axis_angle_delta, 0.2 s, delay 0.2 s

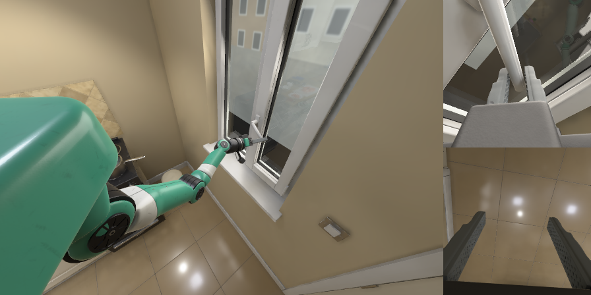R 373 -268 981, 1 0 -100, -80 -60 0, 80. L 468 662 1359, 92 35 -16, 35 -59 73, 19. Base. Head 86 43. Camera 206 83 1860, 5 73 -68, 100 -7 0

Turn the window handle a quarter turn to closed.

right position: -0.1 0.0 0.0; rotation: -0.14 0.99 -0.04 0.1
left position: -1.7 2.5 -3.0; rotation: 0.80 0.60 0.05 20.1; gripper: 0.0
base: 0.0 0.0 0.0
